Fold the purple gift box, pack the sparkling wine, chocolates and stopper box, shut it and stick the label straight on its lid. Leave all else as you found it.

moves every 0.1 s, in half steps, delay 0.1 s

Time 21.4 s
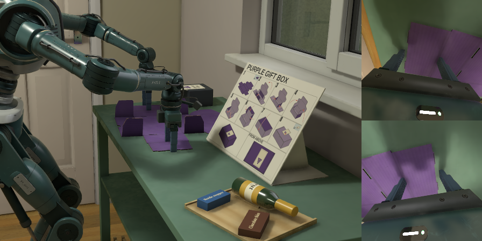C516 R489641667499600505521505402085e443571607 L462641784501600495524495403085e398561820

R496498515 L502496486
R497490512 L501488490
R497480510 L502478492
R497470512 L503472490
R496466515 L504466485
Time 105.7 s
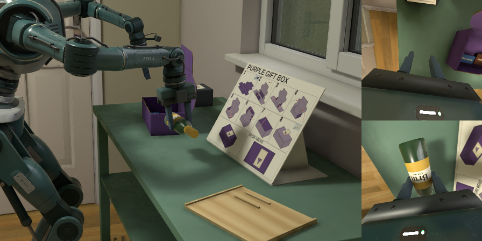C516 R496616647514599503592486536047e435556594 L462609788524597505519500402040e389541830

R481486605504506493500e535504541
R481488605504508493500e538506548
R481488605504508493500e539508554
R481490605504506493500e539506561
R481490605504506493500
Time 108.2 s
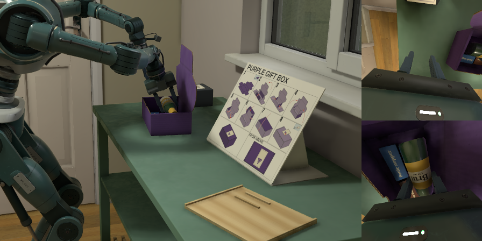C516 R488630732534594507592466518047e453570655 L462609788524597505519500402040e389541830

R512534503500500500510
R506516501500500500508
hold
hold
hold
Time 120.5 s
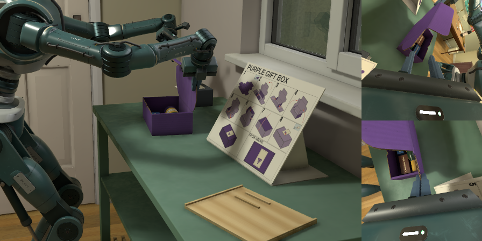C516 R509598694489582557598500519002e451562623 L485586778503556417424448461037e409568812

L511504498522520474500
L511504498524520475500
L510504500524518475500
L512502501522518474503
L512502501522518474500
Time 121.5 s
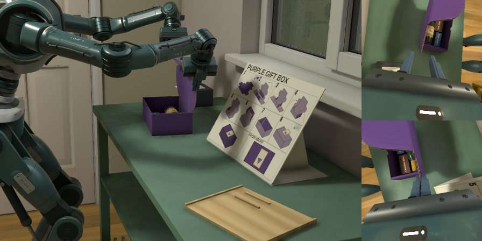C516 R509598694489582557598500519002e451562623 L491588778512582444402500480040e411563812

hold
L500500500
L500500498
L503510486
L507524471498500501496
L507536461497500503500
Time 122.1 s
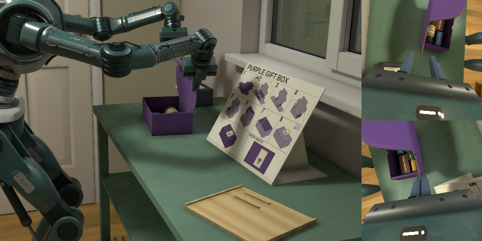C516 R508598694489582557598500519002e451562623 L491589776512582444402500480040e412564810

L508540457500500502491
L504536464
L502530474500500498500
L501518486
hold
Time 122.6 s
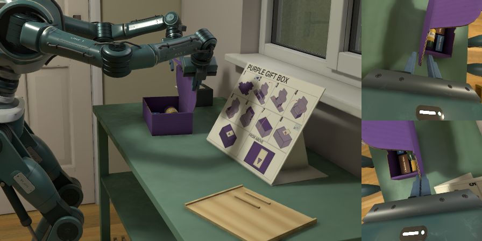C516 R509598694489582557598500519002e451562623 L493598767511582443402499480028e413569807

hold
L500498502500500500472
hold
hold
L500500500
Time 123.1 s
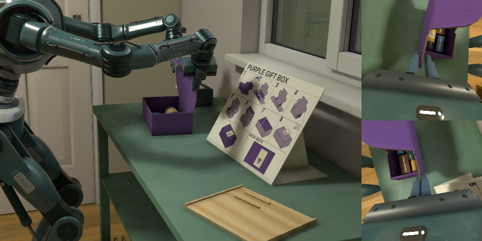C516 R509598694489582557598500519002e451562623 L493598767511582443402500480009e413569807

hold
hold
hold
hold
R498500500500502500500 L498500500500496500500
R494500501500516500500e490498473 L492500498500484500500e479504520
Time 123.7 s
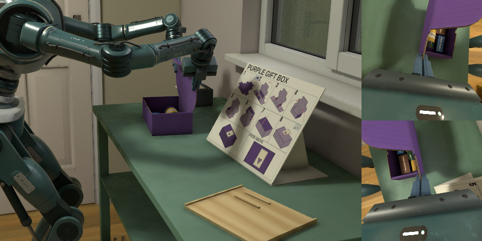C516 R508598694489582557598500519002e451562623 L493598767512582444402500479002e413569808

R490502500500530500500 L487500495500470500500
R485502501500536500500 L485500492500462500500
R484502500500540500500 L485500492500462500500
R483502502500540500500 L486500490500462502500
R485502505500538500500 L486500489500462502500
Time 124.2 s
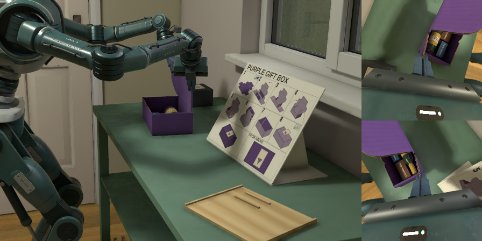C516 R505598694509582557599500486002e446563611 L489598765530582450414500449002e403573816

R485502505500538500500 L486500489500462502500
R484502507500538500500 L489500487500462502500
R484502508500538502500 L489500485500462502500
R486502509500538502500 L491500486500462502500
R485502511500538500500e500494498 L492500484500462502500
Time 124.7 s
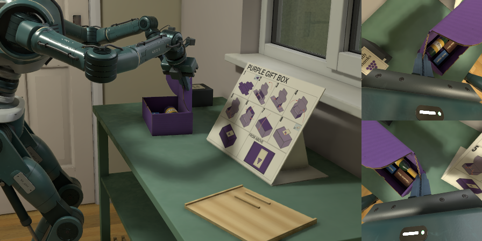C516 R501598695528581551587500451002e443563606 L486598763546581464439500421002e398575819

R487502511500536500500e503494503 L492500484500462502500
R487500513500536500500 L492500482500464502500
R489500514500536500500 L494500482500464502500
R488500516500536500500 L496500481500464502500
R490500518500536500500 L496500481500464502500
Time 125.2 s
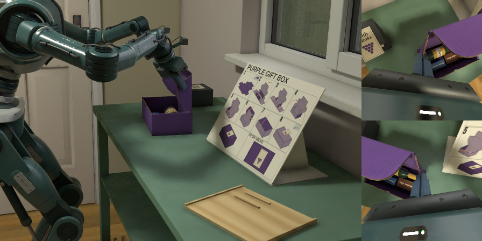C516 R498598697545581537564500423002e444563608 L484598760556581483472500404002e399577817

R492500519500536500500 L499500479500464502500e528502476
R492500519500536500500 L499498479500464502500
R491500520500534500500 L501498480500466502500
R493498521500534500500 L501498478500466502500
R495498521500534500500e521500550 L503498478500466502500
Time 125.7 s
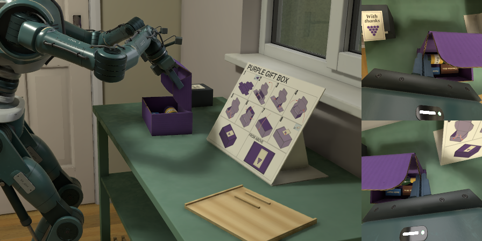C516 R496599701554582519531501405002e449565618 L484599756557582504508499400002e407578809

R493500521501532496500e518500547 L501500478500468498500
R484506515504518484500 L490506481504482484500
R476512507505504470500 L479512483506498473500
R470518503506496465500 L473518483508504467500
R470520503506494465500 L473520483508506465500
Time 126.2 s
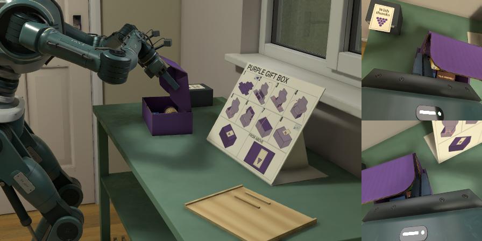C516 R492601702571570511514502401002e449569621 L480601753569570518526499403002e406584807

R472522504504494464500 L475522486508506465500
R474524504504494464500 L477524486508506467500e466524513
R476526505504494464500 L479526485508506467500
R476528505504496464500e484534500 L481528485508506465500
R478530505502496464500e485532505 L481528485508506467500
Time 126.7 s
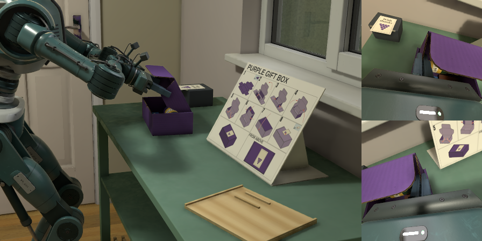C516 R486607700590541515515504401002e443579617 L474607752589541522526497403002e395591809

R482528506502496466500e486532507 L483528486509506469500
R488518507499496479500 L489518485507506481500
R494508509497496493500
R498502510
hold
R498502510494496499512
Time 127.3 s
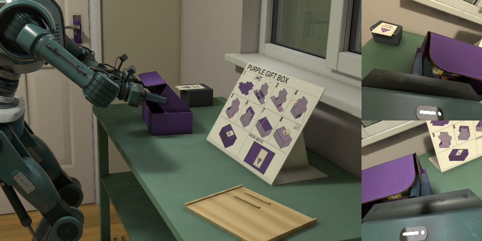C516 R484611700595526516515505401002e441583618 L472611752594525524526496403002e391595809

hold
hold
hold
R498500500498498500503
R481496495
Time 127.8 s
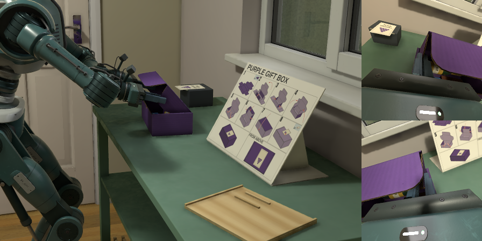C516 R483611701595526517517503401018e441583618 L472611751594526523524497403002e391595808

R463490491498500501503
R455484483495498503500
R462484470491492504503
R493490453484484507500e489452434 L501502502502500500500
R522494442479478511503e483426414
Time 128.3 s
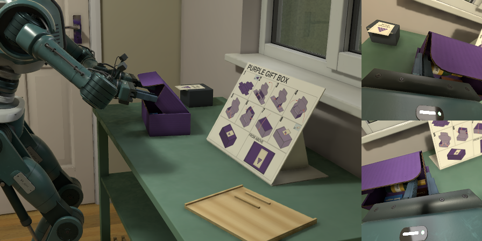C516 R474608696593529521522499402024e438579610 L472611750594526521523496403002e391595809

R535498438476476513500e472420411
R532496442476476515503 L502502500
R527492457476476515500
R521486472476476513503
R517484488476476513500
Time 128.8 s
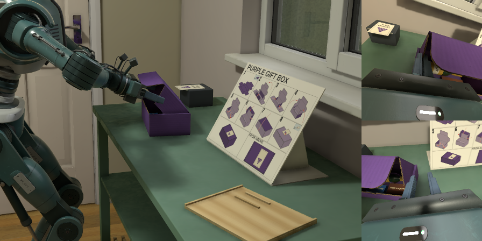C516 R482606682583546532544483412033e431561591 L472611750594526521522497403002e391595809

R514480495476476515504
R512478501474476514500
R511478505474476514503
R511478505476474515500
R509478504476474515503
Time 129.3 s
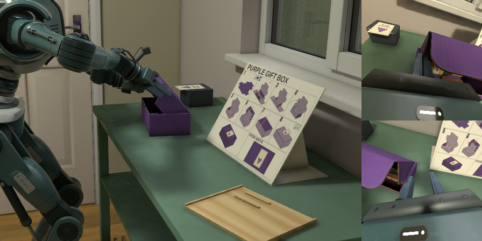C516 R485600682568563537565471430040e431549589 L472611750594526521522497403002e391595809

R507478504474476514500
R507478506474476514504
R507478506476474515500
R504480509476474515503e522460528
R501482513476474515500
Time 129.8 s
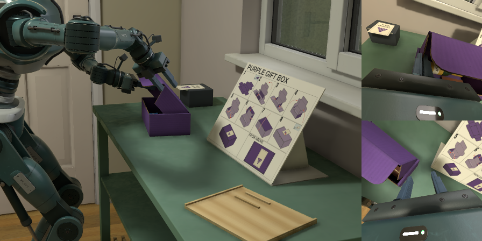C516 R487594683550579536583468455050e436539594 L472611750594526521522497403002e391595809

R500482516474474514503
R497484520476476513500
R494486525476476513503
R491488531476476513500
R487490536476476513503
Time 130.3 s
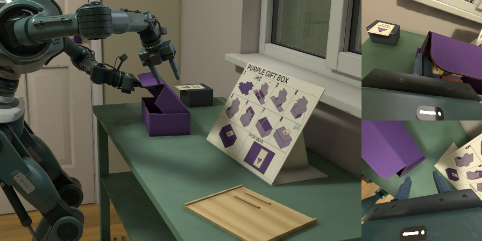C516 R486589689531591526595472483056e444532606 L472611750594526521523497403002e391595809

R484492541476476515500
R484492543474476514503
R483492545474476512500
R482496549477476511500
R481506563483482510500e522488588
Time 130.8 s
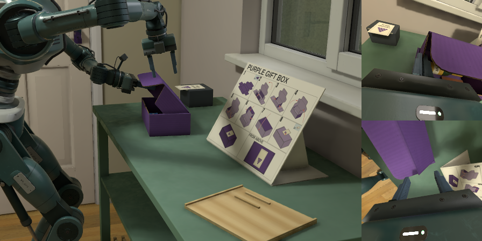C516 R481587700515598509598484511062e452527626 L472611750594526521523497403002e391595809

R480516577488488507500e518494589
R483520572493494503500e513504575
R487520554498498501500e508508555
R495512530
hold
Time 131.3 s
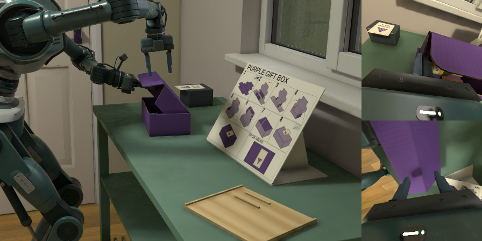C516 R477591717510599502598490520062e455527643 L472611750594526521522497403002e391595809

hold
hold
R500500500
R498502500500500500494
R494512492
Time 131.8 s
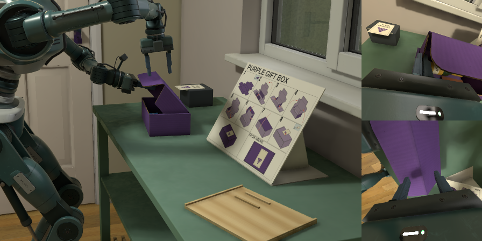C516 R477591718510599502598490519060e455527643 L472611750594526521522497403002e391595809

R487522487500502500492 L502502500502500500513
R481526483
R481524483 L496498499500500500511
R487518487 L477492494
L457488492
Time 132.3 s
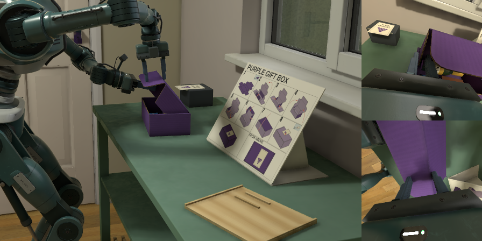C516 R473597714510599503598489519052e455529639 L470610750594526521522497403018e391595809

L451490499501506504500
L455498508500512508493e473476537
L476510523502522511500
L503520531501532513490
L529524523502536509500
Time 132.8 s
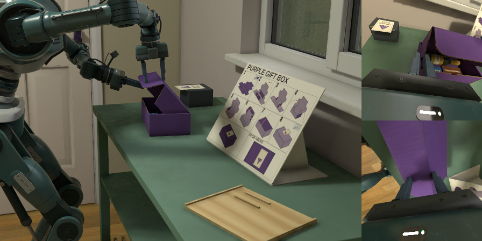C516 R473597714510599502598489519052e455529639 L462611753594533506506499400005e382587820

R502504500500500500508 L547520511501538504495
R506516501 L554522505500536502500
R510530502500500500504 L550524504500532500500
R514538503501500496500 L535530500500520500500
R518540502500500492491 L519532496
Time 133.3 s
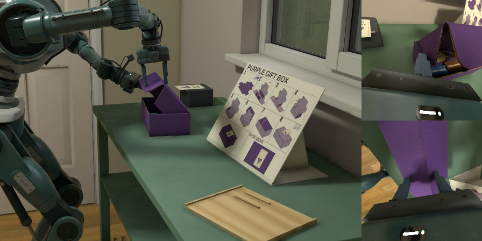C516 R474602714511599503598488518061e456532640 L474618755592534479478500402000e380580825

R516536502503500480500 L509522496
R512532503505500468490 L502514500500502502500
R508526502507500463500e498492500 L500512500
R504524501507500463500
R498526500507500463500
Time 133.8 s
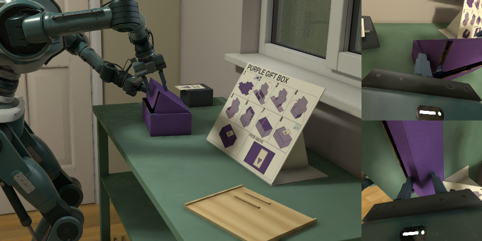C516 R476609714537593507591462517047e456532640 L475619755592533477476500403000e380581825

R492532498508500465506
R488534499506500475500
R488530499504500484500
R492520500502500492500
hold
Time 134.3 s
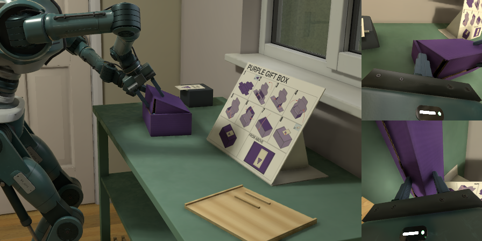C516 R473616714555583510581444515053e456537642 L475619755592533477476500403000e380581825

hold
hold
hold
R500506498497500514507 L489496514e493484511
R497510495493500529518 L477482527501498502510e480468522
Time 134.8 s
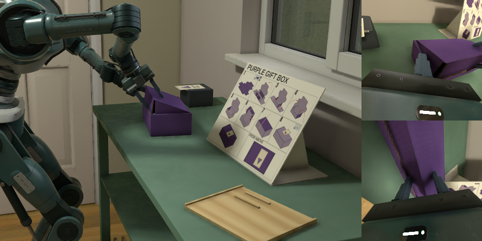C516 R473617714552585510583447516054e456537642 L475619755591534477476499403000e380580826

R491512494493500537500 L481474539512498501507
R485516494493500537515 L489476538523498497508
R484526496494500535500 L501484537532498495500
R486532497495500532500 L508492537536500496503
R491534496495500521500e502516509 L513494534536500496500
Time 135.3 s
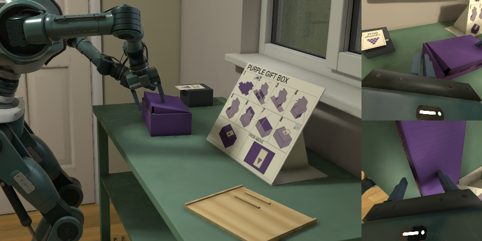C516 R470621713523597505596477518078e456539640 L473614765592535486477521405011e376572830

R493532496497500512500 L513496534536498496505
R497520497499500506500 L511496533537498499500
R498508500499500504494 L511494533537498499504
R500488500499500506500 L512496536537498499500
R504464501498500510482 L512496536537500499504e508486502
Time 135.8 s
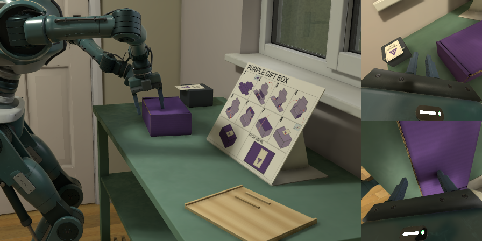C516 R469624713517598504597483518073e457540641 L476612775593536500480553418020e378570830

R525446508498500508500 L511494533537500499500e510486500
R540448514498500508478 L511494533537498499504e510488500
R547454517498500508500 L511496533537498500500
R551460518499500506478 L511494533537498500500
R551462518499500506500 L511494533537498500500
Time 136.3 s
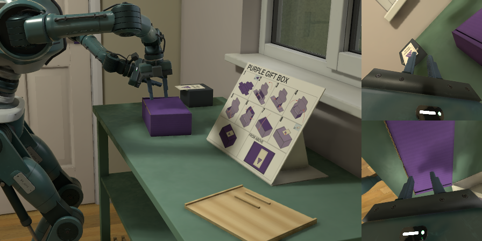C516 R479610716510599502598490519033e456536644 L479611784593533513481578441028e380567831

R551462520499500506479 L511494533536498502500
R553462519499500506500 L511492533536498502500
R551464518499500506482 L511494531536498502503
R545466517499500506500 L511494533536498502500
R539472516499500504500 L511492533536498504500e513486499
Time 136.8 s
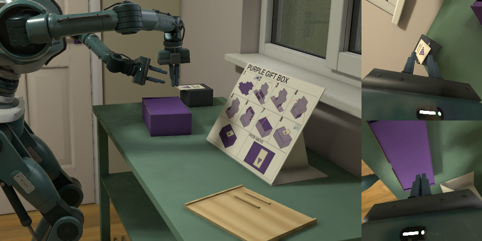C516 R493600721503600501598496519000e456536654 L482609793592528525479593471031e382565830

R524484510 L509492531534496504500
R508494502 L508494529532496503500
L504498517520498503500
hold
hold
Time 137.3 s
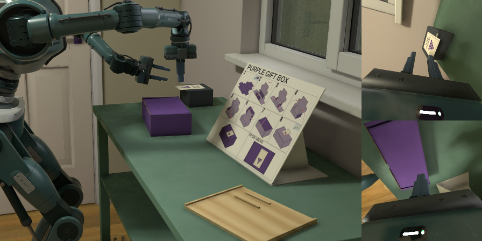C516 R496598722503600501598497519000e456536657 L483608798591524533477597491031e385564830

L505518503502500492500
L513538505506502483500
L518558504510502474500
L519562505511504470496
L525548506507504477500
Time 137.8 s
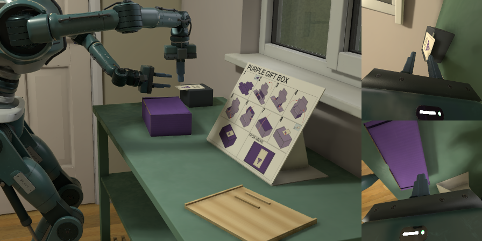C516 R496598722503600501598497519000e456536657 L487618800594506533494600498030e388574825

L535526510505502489494
L538510511501500494500e527508482
L534502512
L521500507
hold
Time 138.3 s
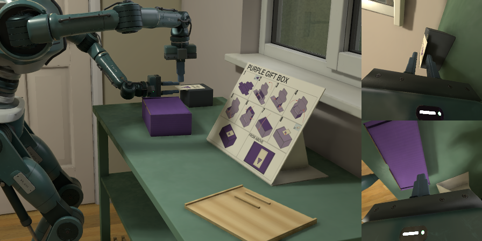C516 R496598722503600501598497519000e456536657 L495622802595500532501600500024e394577820

hold
L500500500500500502476
hold
hold
hold
hold
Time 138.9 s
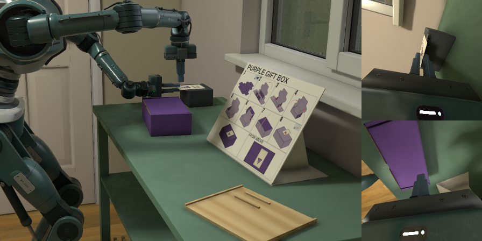C516 R496598722503600501598497519000e456536657 L495622802595500532500600499001e394577821

hold
hold
hold
L490480498499500504500
L479460493499500506500
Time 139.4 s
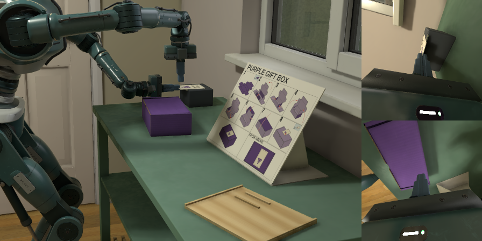C516 R496598722503600501598497519000e456536657 L495621802595501532499600499000e393576822

L468436480499500506500
L465426465499500506500
L473442438499502504500e503478507
L482468410499504504500e528498486
L488482394499504504500e541514473
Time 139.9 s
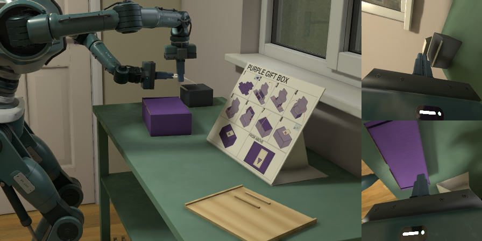C516 R496598722503600501598497519000e456536657 L487606792595506531494600498000e391570825

L488484394500504502500e545520465
L488484394500506502500e547520460
L486486392499506504500e548522454
L484492393499506504500e549526448
L484498393499506504500e549528442
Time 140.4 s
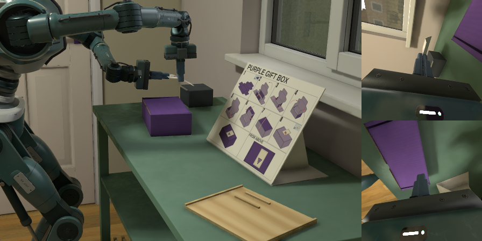C516 R496598722503600501598497519000e456536657 L483602763596510527490599497000e404576814

L484504393500506502500e547530433
L484506393498506501500e544530426
L484514393
L484518395500504502500
L485522400500504502500
